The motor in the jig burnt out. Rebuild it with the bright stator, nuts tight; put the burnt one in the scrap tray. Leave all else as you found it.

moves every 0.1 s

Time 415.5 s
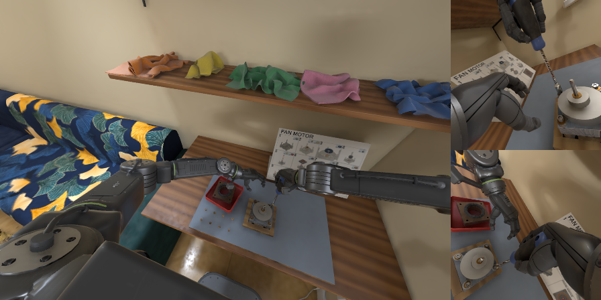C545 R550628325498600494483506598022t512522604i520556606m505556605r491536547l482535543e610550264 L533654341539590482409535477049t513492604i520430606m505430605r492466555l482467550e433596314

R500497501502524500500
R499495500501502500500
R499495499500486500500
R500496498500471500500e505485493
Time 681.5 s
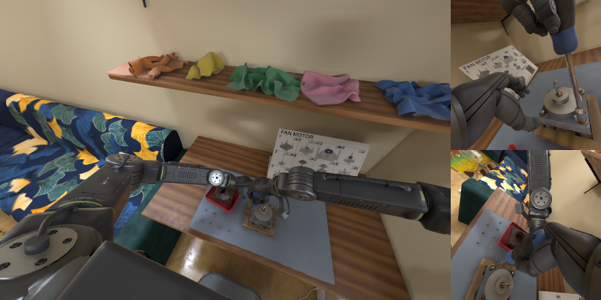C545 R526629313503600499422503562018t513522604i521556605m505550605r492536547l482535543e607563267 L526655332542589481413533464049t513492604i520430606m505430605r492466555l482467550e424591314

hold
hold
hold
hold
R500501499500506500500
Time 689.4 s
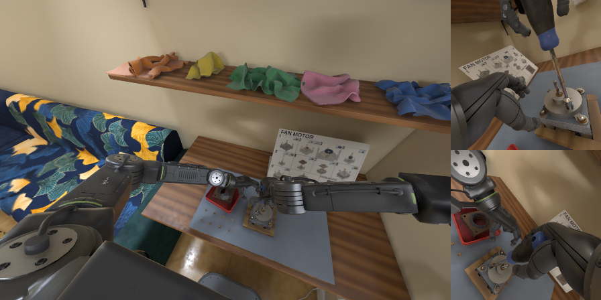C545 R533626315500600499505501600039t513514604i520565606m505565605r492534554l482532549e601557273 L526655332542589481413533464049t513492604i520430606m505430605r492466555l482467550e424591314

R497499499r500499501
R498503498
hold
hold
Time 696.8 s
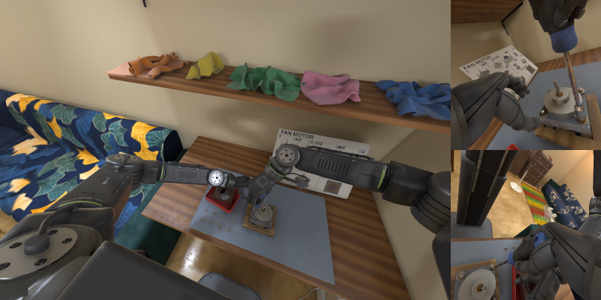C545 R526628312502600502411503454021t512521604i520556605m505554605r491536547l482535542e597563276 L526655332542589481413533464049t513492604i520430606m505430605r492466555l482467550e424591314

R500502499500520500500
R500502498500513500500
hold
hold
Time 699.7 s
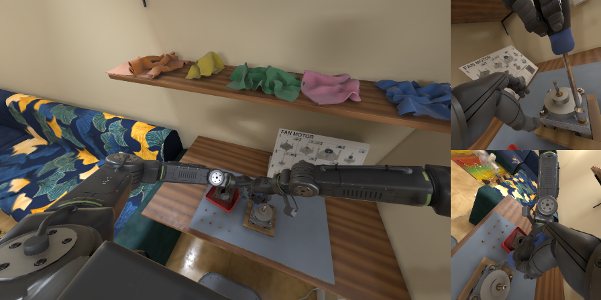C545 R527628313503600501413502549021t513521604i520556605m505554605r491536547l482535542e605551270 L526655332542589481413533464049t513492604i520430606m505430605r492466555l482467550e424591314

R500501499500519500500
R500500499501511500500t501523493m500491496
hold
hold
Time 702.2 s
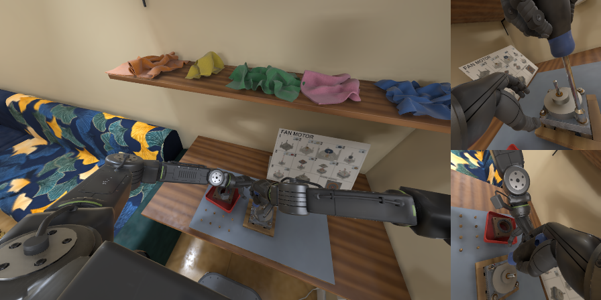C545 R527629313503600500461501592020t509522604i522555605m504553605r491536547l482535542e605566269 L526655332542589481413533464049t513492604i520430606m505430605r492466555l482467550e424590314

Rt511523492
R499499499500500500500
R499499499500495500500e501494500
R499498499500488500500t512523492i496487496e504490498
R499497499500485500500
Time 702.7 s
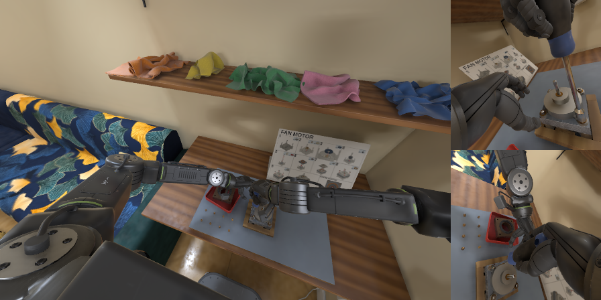C545 R526629313504600500454502589020t511522604i521555605m504553605r491536547l482535542e605565269 L526655332542589481413533464049t513492604i520430606m505430605r492466555l482467550e424591314

R499496499500486501500
R500494499500491501500
R500492498
R500487498
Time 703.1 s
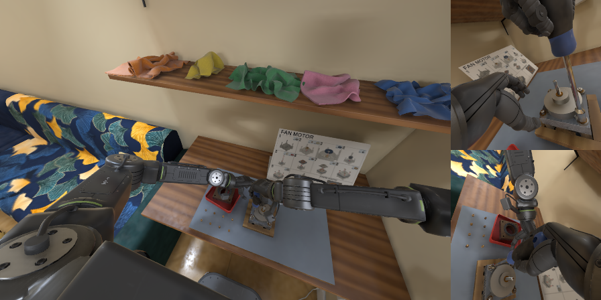C545 R526628313503600500444502583020t514522604i520556606m504553605r491536547l482535542e606562267 L526655332542589481413533464049t513492604i520430606m505430605r492466555l482467550e424591313

R499483498
R499483499
hold
hold
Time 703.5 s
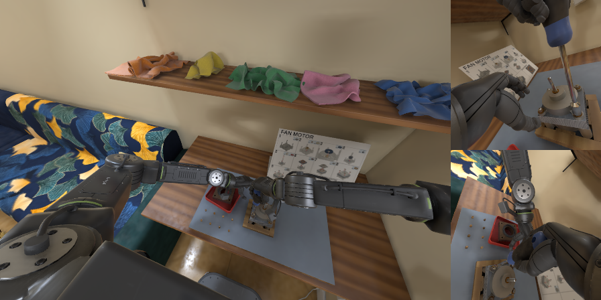C545 R526625313503600500444502583020t513522604i520556606m504553605r491536547l482535542e606560267 L526655332542589481413533464049t513492604i520430606m505430605r492466555l482467550e424591313

hold
Rt507523492i497484494m501493497
hold
hold
R499496498
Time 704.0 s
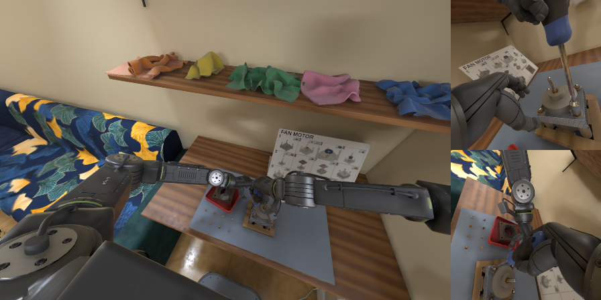C545 R526625313503600500444502583020t513522604i520556606m504553605r491536547l482535542e606560267 L526655332542589481413533464049t513492604i520430606m505430605r492466555l482467550e424591313

R499498498
R499499498
R499500498
R499501498
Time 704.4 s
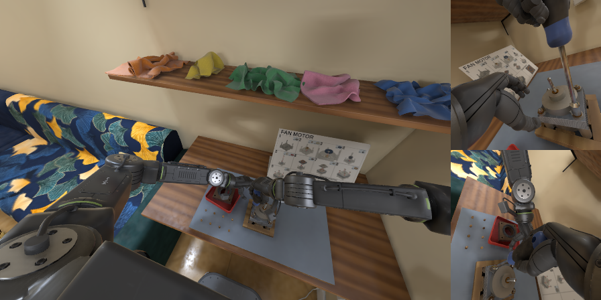C545 R526626313503600500444501583020t513522604i520556606m504553605r491536547l482535542e606561267 L526655332542589481413533464049t513492604i520430606m505430605r492466555l482467550e424591313

R499501498
R500501498
R500500498
hold
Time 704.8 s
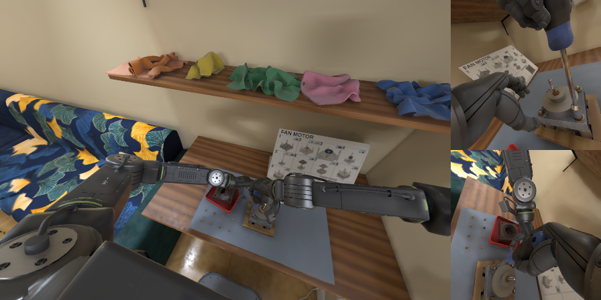C545 R526627313503600500444501583020t513522604i520556606m504553605r491536547l482535542e606562267 L526655332542589481413533464049t513492604i520430606m505430605r492466555l482467550e424591313

hold
hold
R500499498
R500500498
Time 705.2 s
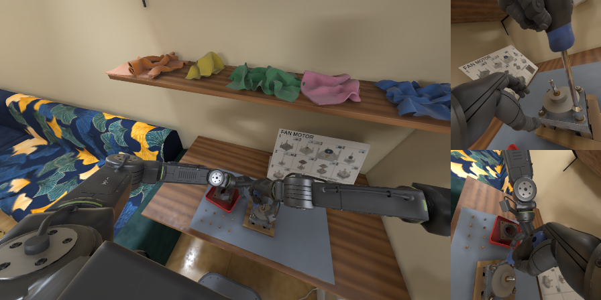C545 R526627313503600500444502583020t513522604i520556606m504553605r491536547l482535542e606562267 L526655332542589481413533464049t513492604i520430606m505430605r492466555l482467550e424591313

R499501497
R499500498t505522492e499496502
R499500498e499496502
R499499498e498498502
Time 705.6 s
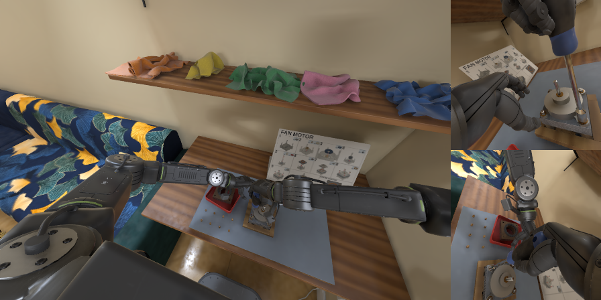C545 R526629312503600500444501583020t514522604i520556606m504553605r491536547l482535542e606562268 L526656332542589481413533464049t513492604i520430606m505430605r492466555l482467550e424591313

R500499497
R500500497
hold
hold
hold
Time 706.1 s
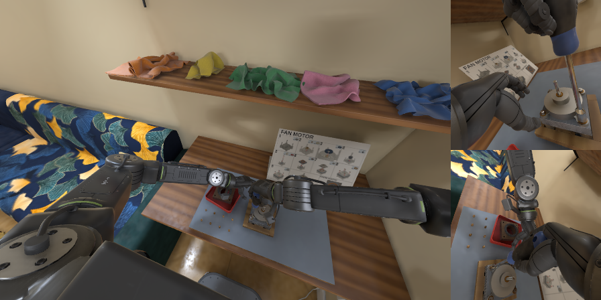C545 R526629312503600500444501583020t513522604i520556605m504553605r491536547l482535542e606562268 L526655332542589481413533464049t513492604i520430606m505430605r492466555l482467550e424591314

R500500499500510500500
R500500499500519500500
R500500499500527500500
R500500499501529500500
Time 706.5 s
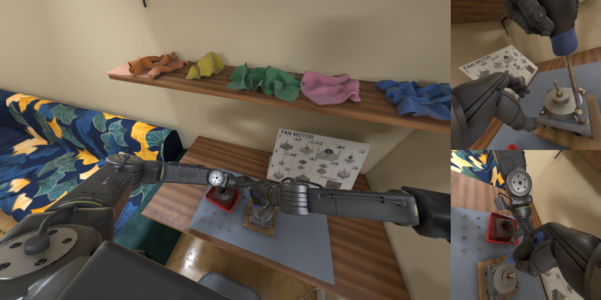C545 R526629312502600499462502592020t511522604i520556605m505553605r491536547l482535542e605565269 L526655332542589481413533464049t513492604i520430606m505430605r492466555l482467550e424591314

R500500499501522499500
hold
hold
hold
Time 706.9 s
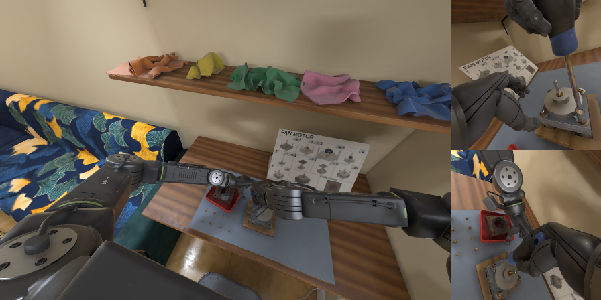C545 R526629312503600500475501597020t510522604i520556605m505553605r491536547l482535542e603568270 L526655332542589481413533464049t513492604i520430606m505430605r492466555l482467550e424591314

R501499499500501500500
hold
Rt510522493
R500500499500503499500
R500500499500508499500
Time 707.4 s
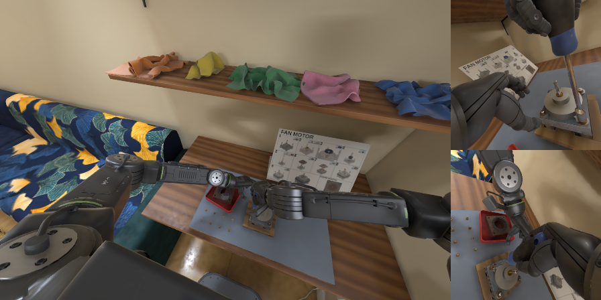C545 R526629312502600499476501597020t510522604i520556605m505553605r491536547l482535542e603569270 L526655332542589481413533464049t513492604i520430606m505430605r492466555l482467550e424591314

R500500499500512500500e492498508
R500500499500514500500e492493510
R501500499500512500500t511522492e491491510
R500500499500508499500
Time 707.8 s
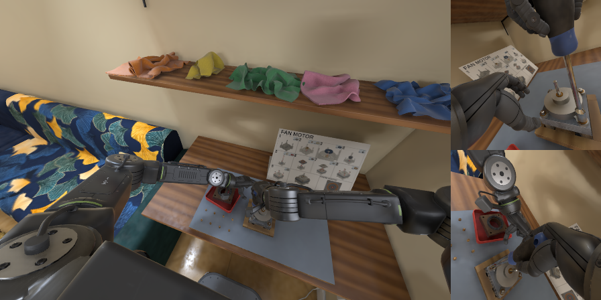C545 R526629312502600499488501599020t510522604i520556605m505553605r491536547l482535542e601567272 L526655332542589481413533464049t513492604i520430606m505430605r492466555l482467550e424591314

hold
Rt512523492
hold
hold
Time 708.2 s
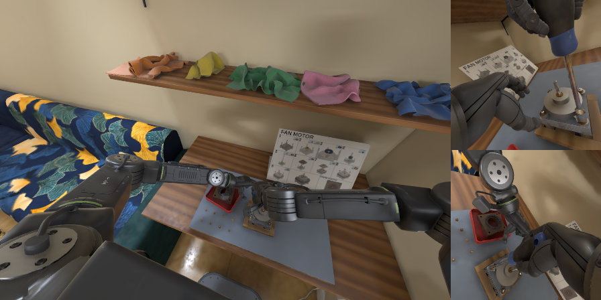C545 R526629312502600499491501600020t510522604i521556605m505553605r491536547l482535542e600567273 L526655332542589481413533464049t513492604i520430606m505430605r492466555l482467550e424591314

R501499499500506500500e496493505
R501499499500510500500e491490509
R500500499500514500500t513523492e488485513
R500500499500514499500e485485514
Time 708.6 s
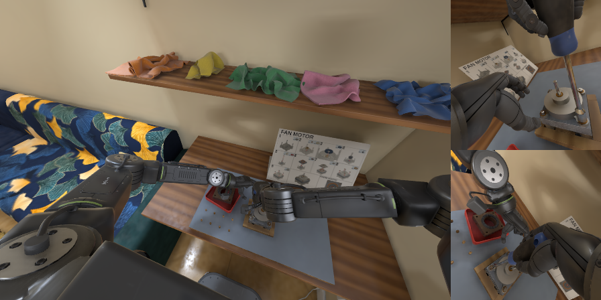C545 R526629312502600499500501600020t510522604i521556605m505553605r491536547l482535542e598564275 L526655332542589481413533464049t513492604i520430606m505430605r492466555l482467550e424591314

R500500499500511499500
hold
hold
hold
hold
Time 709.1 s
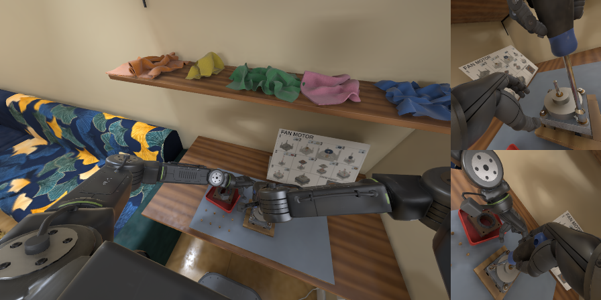C545 R526629312502600499507501600020t510522604i521556605m505553605r491536547l482535542e595561278 L526656332542589481413533464049t513492604i520430606m505430605r492466555l482467550e424591314

R501499499500493500500t512520493i497486495m500494497e503488499
R500499499500486500500t512519494i497487496m500494498
R500499499500480500500t511517495i497488496m500495498
R500498498500480500500m500496499
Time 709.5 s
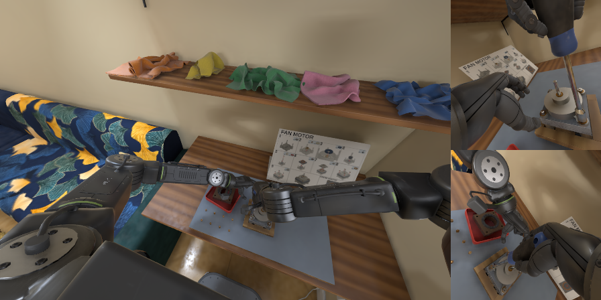C545 R526629312503600499494501600021t513522604i520556605m505553605r491536547l482535542e597558277 L526656332542589481413533464049t513492604i520430606m505430605r492466555l482467550e424591314

R500498498500481500500t508516496i498489497e511490492
R500497498500485500500t506515496m500497499
R500496499500495500500
R500496499500505500500t503514496i498487496m500498499
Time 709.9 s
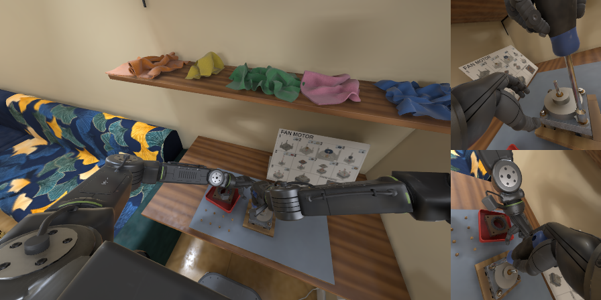C545 R526629312503600499476501597021t516522605i520557606m504553605r491536547l482535542e599556275 L526655332542589481413533464049t513492604i520430606m505430605r492466555l482467550e424591313

R500496499500508500500t502514496
hold
hold
hold
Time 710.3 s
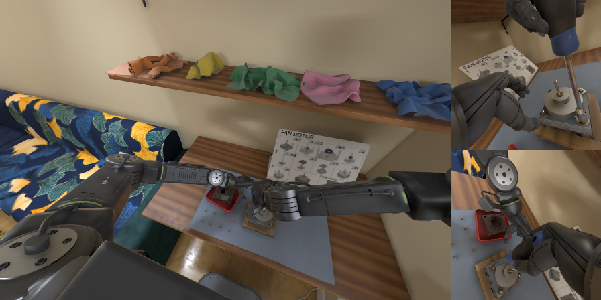C545 R526628312503600499483502599021t515522605i521557606m504553605r491536547l482535542e599556275 L526655332542589481413533464049t513492604i520430606m505430605r492466555l482467550e424591313

hold
R500496499500494500500t503517495i497486495m500496498
R500496499500490500500e505492496
R500496499500490500500t503518494e505492496
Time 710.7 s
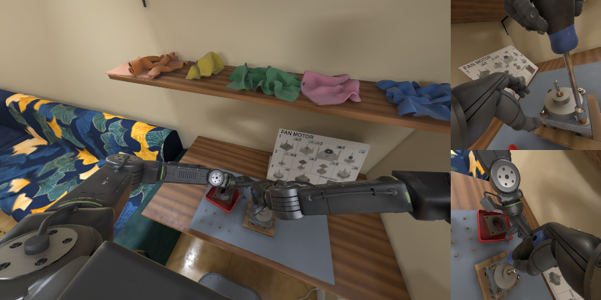C545 R526628312503600499477502597020t515522604i520557605m504552604r491536547l482535542e599556275 L526656332542589481413533464049t513492604i520430606m505430605r492466555l482467550e424591313

Rt502518495e504495497
Rt501518495m501497500
R500500499500499501500
hold
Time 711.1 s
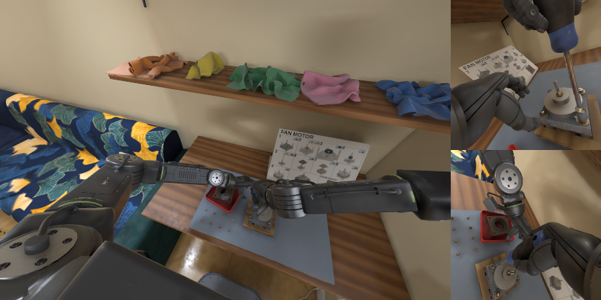C545 R526628312503600499473502596020t515522605i520557605m505552605r491536547l482535542e600554274 L526655332542589481413533464049t513492604i520430606m505430605r492466555l482467550e424591314

hold
Rt500518495
Rt499516495i498488496
R500497499
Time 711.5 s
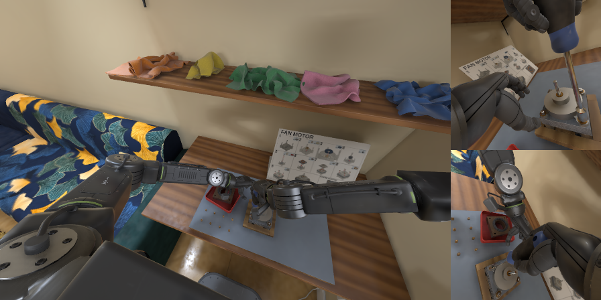C545 R526628312502600499473502596020t514522605i520557605m505552605r491536547l482535542e600555274 L526655332542589481413533464049t513492604i520430606m505430605r492466555l482467550e424591314

R500495499t500515496i498489497m500498499
R500493499i498488497
R500492499t500514496
R500491499m501498499
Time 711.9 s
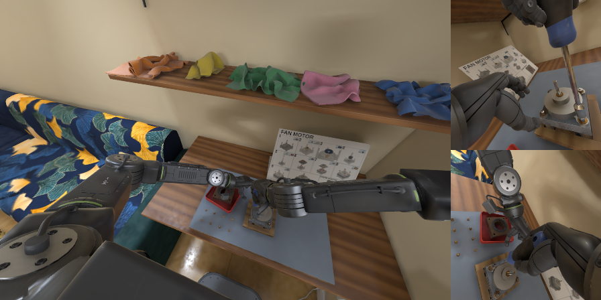C545 R526626312502600499473501596021t513522604i520557606m504553605r491536547l482535542e600554274 L526655332542589481413533464049t513492604i520430606m505430605r492466555l482467550e424591314

R500492499
hold
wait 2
R500499498t501513496
hold
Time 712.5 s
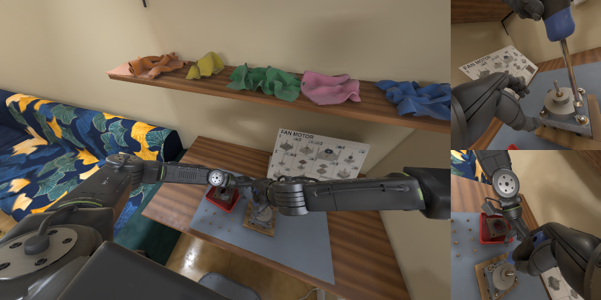C545 R526624312502600499473502596021t513521604i520556606m505553605r491536547l482535542e601552274 L526655332542589481413533464049t513492604i520430606m505430605r492466555l482467550e424591314

R500498498t501513497i498490497 L501498498500501499500
R500495499t501512497 L506496496502503497500
R500491499500498500500m500499499e500491499 L510493494503506494500
R502491498500493500500m500499500e505487495 L514491493504508493500
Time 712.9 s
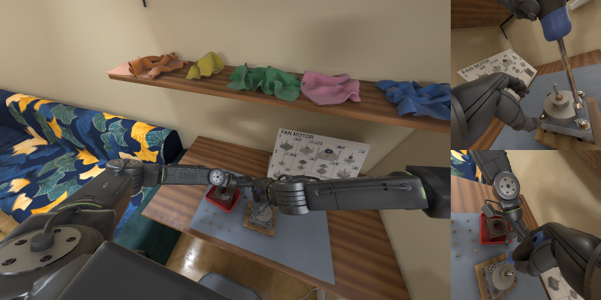C545 R526623312502600499472502596021t513521604i520556605m505553605r491536547l482535542e601551273 L528654331544588481413537468049t513492604i520430606m505430605r492466555l482467550e424594312

R505494496500485500500t500511498i499491498 L513490493504508492500
R510497495500473500500 L510492495
R513499493499462499500e514476482
R516500492499453499500i498490497
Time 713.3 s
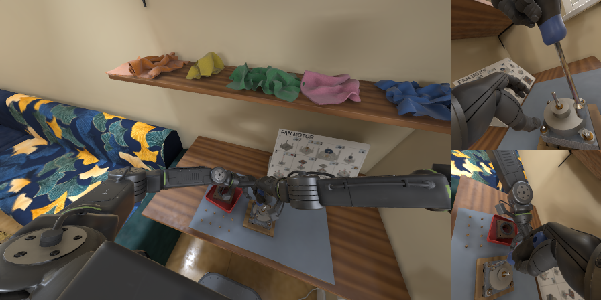C545 R529622311504600499444503583021t512521605i521556606m504553605r491536547l482535542e604547269 L531652330548586481413543474049t513492604i520430606m505430605r492466555l482467550e425599308

R517499490499449500500e497453490
R516498493500453501500e489454496
R514496497501460501500e499481494
R512496500501465501500e512516491
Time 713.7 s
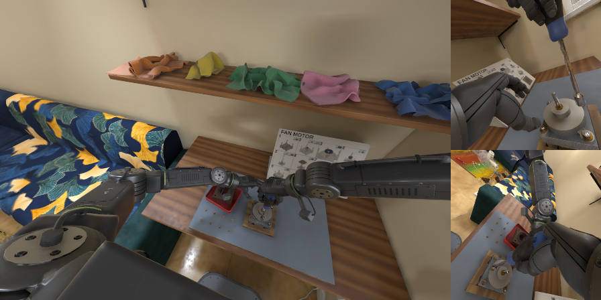C545 R535622309505600501411504545021t512521605i521556606m504553605r491536547l482535542e604534266 L532652330548586481414543474049t513492604i520430606m505430605r492466555l482467550e426600308

R512498497500465501500e522541487 L500499499501500500500
R514499493499457501500e521551489
R517499491499450501500e511544496
R518498490499446501500e501533504
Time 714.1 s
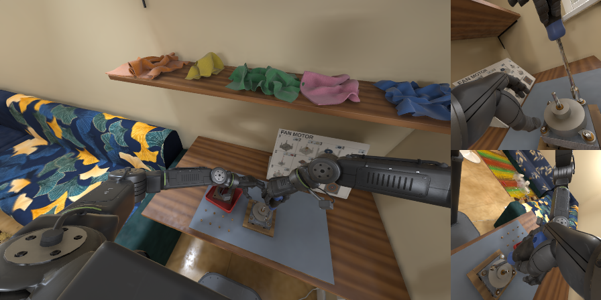C545 R539622307504600502400504499021t512521605i521556606m504553605r491536547l482535542e610547263 L531652330548586482413543474049t513492604i520430606m505430605r492466555l482467550e425600308

R516499491499449501500e494523510
R512501493499459501500t502511497i498491497e492516511
R508505496499471500500e491512512
R505511498500483500500e492509509
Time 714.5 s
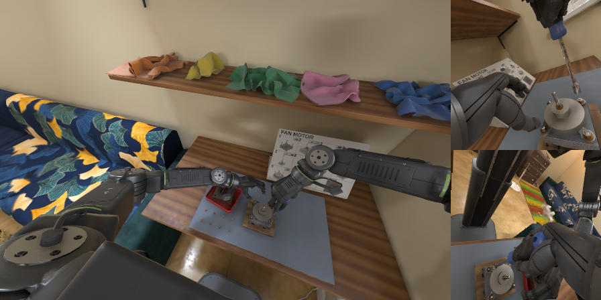C545 R543623306502600502410503456021t512521605i520556605m504553605r491536547l482535542e609553265 L531652330548586482414543474049t513492604i520430606m505430605r492466555l482467550e425600308

R502514499
R500512499
R500506499500499499500
hold
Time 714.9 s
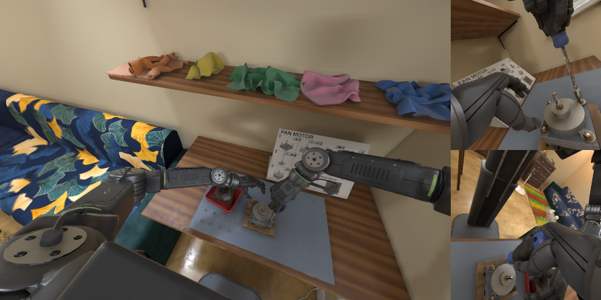C545 R544627306502600502412503452021t512521604i520556605m504553605r491536547l482535542e607555267 L531652330548586482413543474049t513492604i520430606m505430605r492466555l482467550e425600308

hold
hold
R499500499501513500500
R499501500501523500500
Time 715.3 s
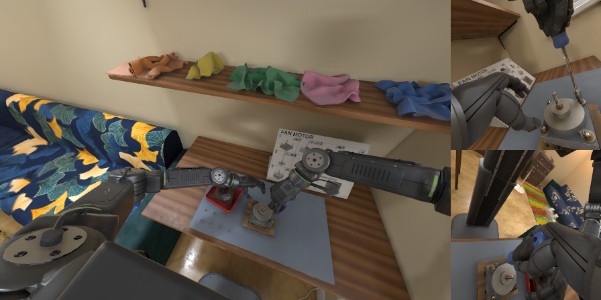C545 R544627306503600502410503457021t512521604i520556605m504553605r491536547l482535542e608555267 L531652330548586482414543474049t513492604i520430606m505430605r492466555l482467550e425600308

R499501500500523500500
R499500499500514501500
hold
hold
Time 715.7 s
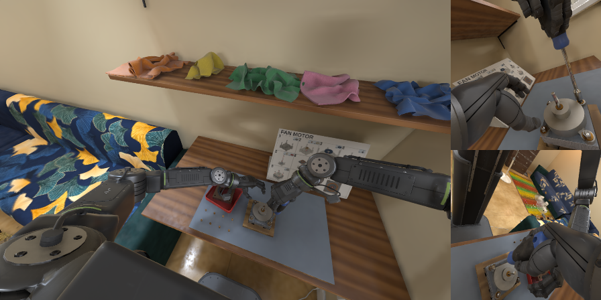C545 R543627306502600502404503473021t512521604i520556605m504553605r491536547l482535542e610555264 L531652330548586482413543474049t513492604i520430606m505430605r492466555l482467550e425600308

hold
hold
R500500499500502500500t502516495i498488496m501496498l500500501
R500501498500504500500t503522493i497485495m501493497
R500504498
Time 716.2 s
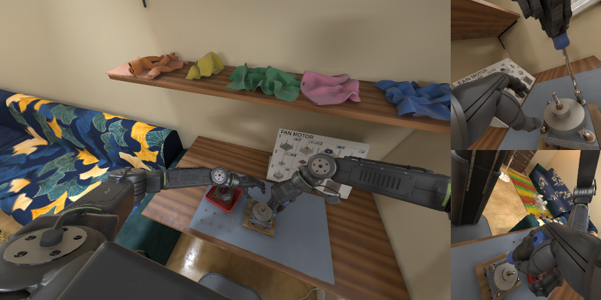C545 R543628306502600502403503475020t512522604i520556605m505553605r491536547l481535543e610555263 L531652330548586482413543474049t513492604i520430606m505430605r492466555l482467550e425600308

R500505499500504500500t503522493i497484495
R500504499500512500500e503498497
R500502500500521500500e504492494
R500502499501520500500
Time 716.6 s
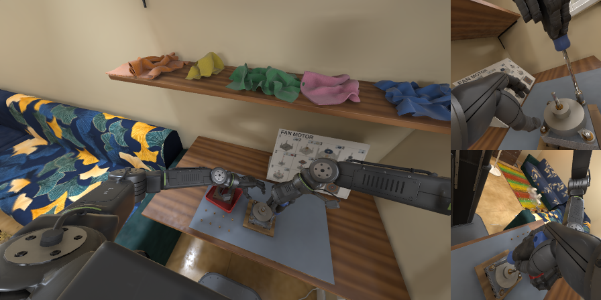C545 R544629306503600501401503489020t513522604i520556605m505552605r491536547l481535543e611555262 L531652330548586482413543474049t513492604i520430606m505430605r492466555l482467550e425600308

hold
hold
hold
hold
hold
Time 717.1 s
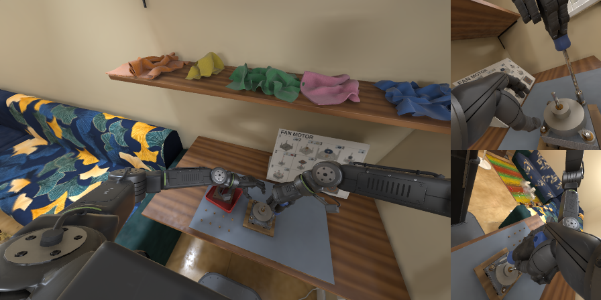C545 R543629306503600502400503496020t513522604i520556605m505552605r491536547l481535543e612553261 L531652330548586482413543474049t513492604i520430606m505430605r492466555l482467550e425600308

R501502500500509500500
R502502501501518500500
R502502501501525500500
R501502500501526500500
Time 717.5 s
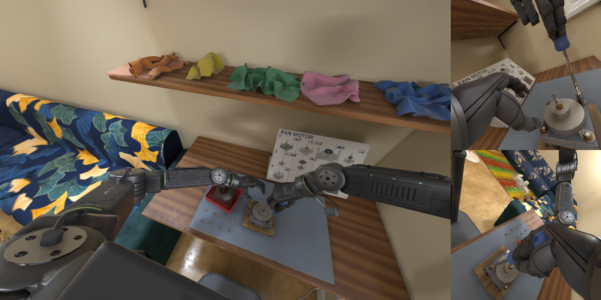C545 R544629307503600502401503511020t513522604i520556605m505552605r491536547l481535543e613551259 L532652330548586482414543474049t513492604i520430606m505430605r492466555l482467550e425600308

R500502499500519500500
hold
hold
hold
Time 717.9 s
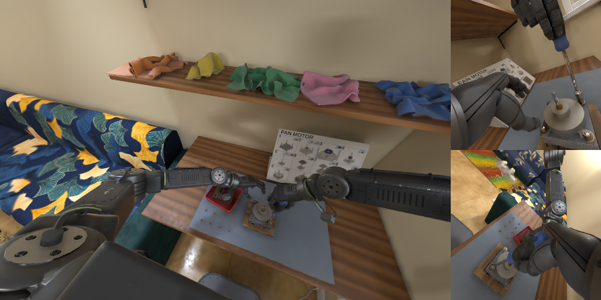C545 R544629307503600501404502527020t513522604i520556605m505552605r491536547l481535543e614548259 L532652330548586482413543474049t513492604i520430606m505430605r492466555l482467550e426600308

hold
hold
R500501500501509499500e502505497
R501502500501517499500t501522493e505507493
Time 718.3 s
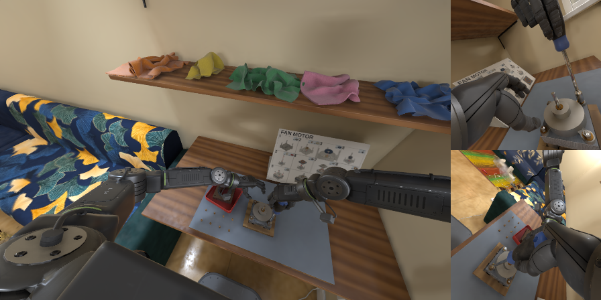C545 R544628307503600501405503532020t513522604i520556605m505552605r491536547l481535543e614548258 L532652330548586482414543474049t513492604i520430606m505430605r492466555l482467550e425600308

R501502500501524500500e506509491
R501502500501526500500
R501502500501520500500
hold
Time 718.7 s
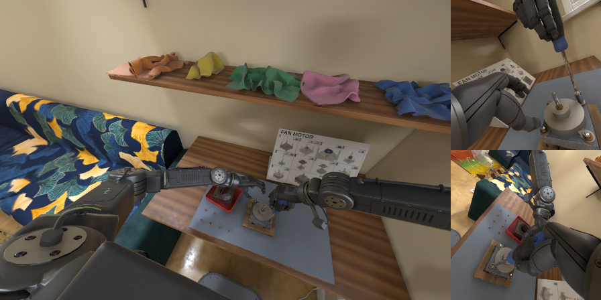C545 R544628307503600501416502554020t512522604i520556605m505552605r491536547l481535543e616550256 L531652330548586482414543474049t513492604i520430606m505430605r492466555l482467550e425600309

hold
hold
hold
hold
R500502498500508499500
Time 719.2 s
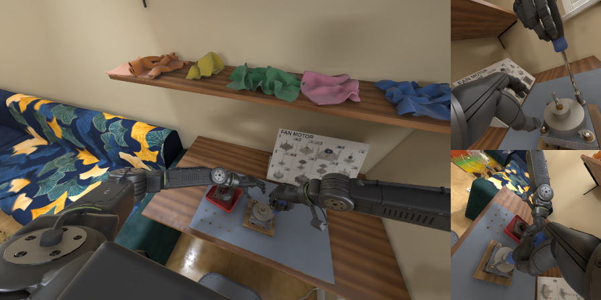C545 R544628307503600501417502556020t513522604i520556605m505552605r491536547l481535543e616550255 L532652330548586482414543474049t513492604i520430606m505430605r492466555l482467550e425600309

R500502498500517500500
R500502499501524500500
R501502500501526500500
R501501500501520500500
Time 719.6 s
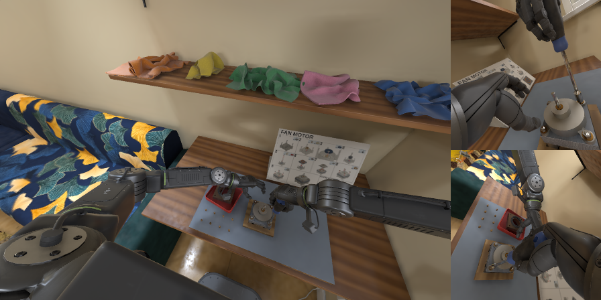C545 R544628307503600500433502574020t512522604i520556605m505552605r491536547l481535543e617555253 L531652330548586482413543474049t513492604i520430606m505430605r492466555l482467550e425600309

hold
hold
hold
hold
hold
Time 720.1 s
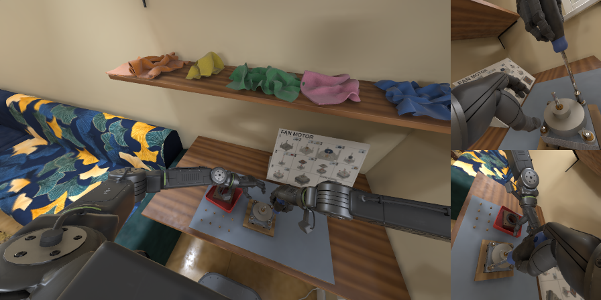C545 R544628307503600500438502579020t512522604i520556605m505552605r491536547l481535543e618558252 L531652330548586482414543474049t513492604i520430606m505430605r492466555l482467550e425600309

R500502499500509499500
R501502499500518500500
R501501499501525500500
R500500500501526500500
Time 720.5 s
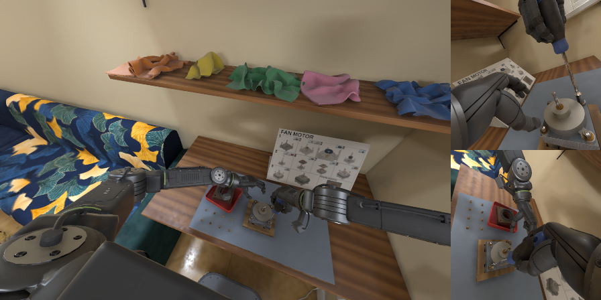C545 R545629307503600499454502589020t512522604i520556605m505553605r491536547l481535543e617561252 L531652330548586482413543474049t513492604i520430606m505430605r492466555l482467550e425599308

R500499499501519500500
hold
hold
R500499500501501499500
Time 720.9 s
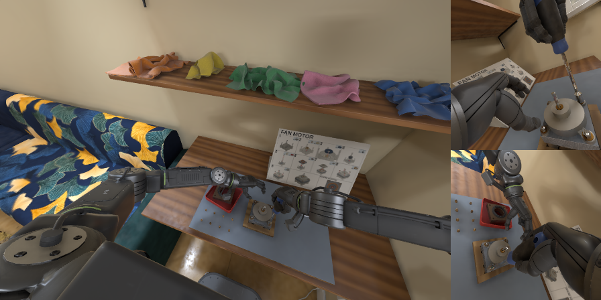C545 R545629307502600499466502594020t511522604i520556605m505553605r491536547l481535543e617564252 L531652330548586482413543474049t513492604i520430606m505430605r492466555l482467550e425599309

hold
hold
hold
R500499499500505499500
R500499499500510499500
